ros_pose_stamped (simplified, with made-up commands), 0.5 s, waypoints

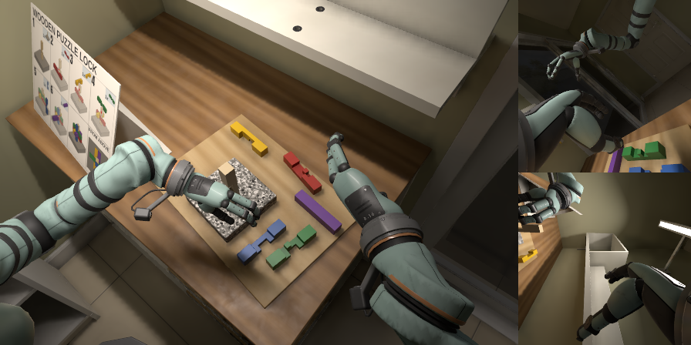R 553 -42 1073, 78 31 -55, 1 87 50, 81, tips 13 -10 103, 18 89 104, 3 90 105. L 444 101 904, 21 -52 -83, -30 77 -56, 46, tips 13 -10 104, 18 -68 105, 4 -69 105. Base. Camera 270 -147 1507, 38 40 -84, 66 -75 -6
right_pose: {position: {x: 0.5529, y: -0.0424, z: 1.0728}, orientation: {x: 0.117, y: 0.873, z: 0.231, w: 0.413}}
right_gripper: {position: 0.0806}
right_thumb: {thumb_x: 0.0127, thumb_y: -0.0105, thumb_z: 0.1033}
right_index: {index_x: 0.0178, index_y: 0.0891, index_z: 0.1042}
right_middle: {middle_x: 0.0034, middle_y: 0.0897, middle_z: 0.1053}
left_pose: {position: {x: 0.4439, y: 0.1008, z: 0.9044}, orientation: {x: -0.176, y: 0.940, z: -0.288, w: 0.057}}
left_gripper: {position: 0.0457}
left_thumb: {thumb_x: 0.0127, thumb_y: -0.0104, thumb_z: 0.1044}
left_index: {index_x: 0.0177, index_y: -0.0685, index_z: 0.1052}
left_middle: {middle_x: 0.0035, middle_y: -0.0689, middle_z: 0.1050}
base: {forward: 0.0000, left: 0.0000, turn_left: 0.000}

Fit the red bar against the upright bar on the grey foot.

right_pose: {position: {x: 0.4980, y: -0.1102, z: 0.9658}, orientation: {x: 0.260, y: 0.947, z: 0.160, w: 0.098}}
right_thumb: {thumb_x: 0.0126, thumb_y: -0.0103, thumb_z: 0.1033}
right_index: {index_x: 0.0178, index_y: 0.0890, index_z: 0.1043}
right_middle: {middle_x: 0.0034, middle_y: 0.0896, middle_z: 0.1053}
left_pose: {position: {x: 0.4441, y: 0.1009, z: 0.9044}, orientation: {x: -0.176, y: 0.940, z: -0.288, w: 0.057}}
left_gripper: {position: 0.0458}
left_thumb: {thumb_x: 0.0129, thumb_y: -0.0103, thumb_z: 0.1044}
left_index: {index_x: 0.0177, index_y: -0.0685, index_z: 0.1051}
left_middle: {middle_x: 0.0036, middle_y: -0.0689, middle_z: 0.1048}
